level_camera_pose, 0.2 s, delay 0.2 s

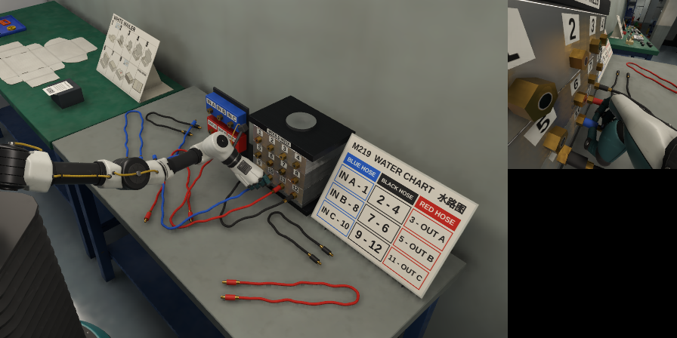R 41 1108 1279, 38 85 36, 68 1 -74, 1, tips 18 38 104, 18 64 107, 7 44 65, -10 41 58, -21 40 53. Base. Camera 2010, 1 64 77, 100 -1 0
R510777570538585536568501426001t500500500i500500500m500500500r500500500l500500500 B500500500

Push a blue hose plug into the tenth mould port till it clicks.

R511777569538585536568501426004t500498500i500502500m500500501r500500501l500501500
